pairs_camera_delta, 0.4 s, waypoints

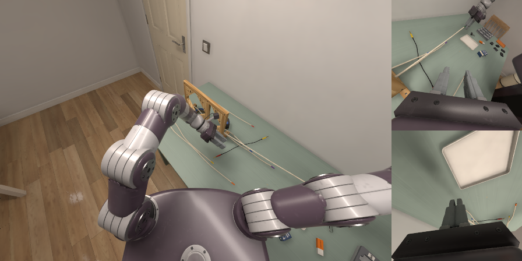R 567 282 692, -21 23 95, -87 40 -29, 5. L 139 64 717, 76 60 24, -27 63 -73, 36. Base. Head 0 54. Camera 825, 0 -59 -81

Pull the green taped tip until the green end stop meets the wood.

R: position x=+1 y=+1 z=+0 rotation rx=+0.0 ry=+0.1 rz=+0.1 grip=-5 | base forward=+0 left=+0 turn_left=+0.0
